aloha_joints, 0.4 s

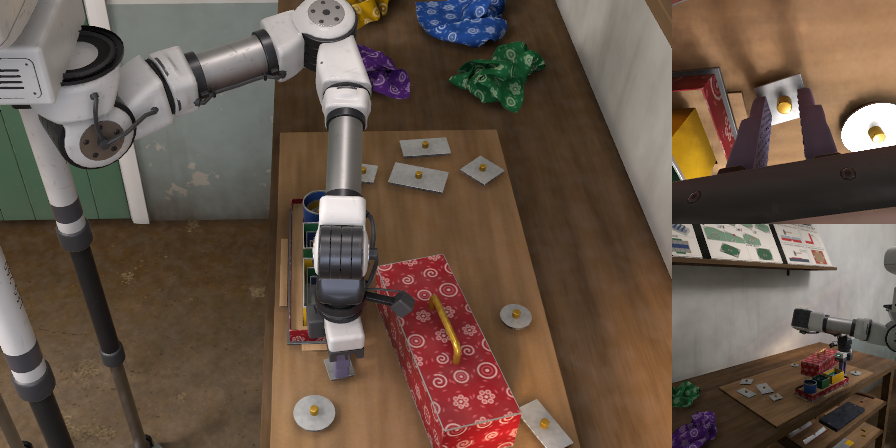R joints -32 97 106 125 93 74 -101, 578 -186 34, 0 1 -100, 14 -99 -1, 23. Torso joints 669. Base. Camera 553 -949 1037, 2 72 -69, 100 -2 0
[-0.550, 1.688, 1.843, 2.186, 1.628, 1.288, -1.767, 0.21, 0.669, 0.000, 0.000, 0.000]

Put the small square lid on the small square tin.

[-0.550, 1.688, 1.843, 2.186, 1.627, 1.288, -1.767, 0.00, 0.669, 0.000, 0.000, 0.000]
